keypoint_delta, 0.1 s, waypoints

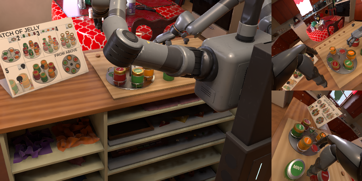R 163 741 1493, 0 100 2, -99 0 14, 89, tips 17 -5 124, 28 100 125, 6 99 125, -13 40 64. L -100 553 1306, 17 98 5, 31 -1 -95, 94, tips 17 9 123, 29 -102 125, 6 -103 125, -13 -40 66. Base. Camera 870, 2 54 84, 100 -4 0

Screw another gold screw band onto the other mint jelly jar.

R542503532504499545500502454t500498499i500501500m500503500r500500503 L498500499502501496500500505t499500500i500499499m500500500r500500500 B500500500
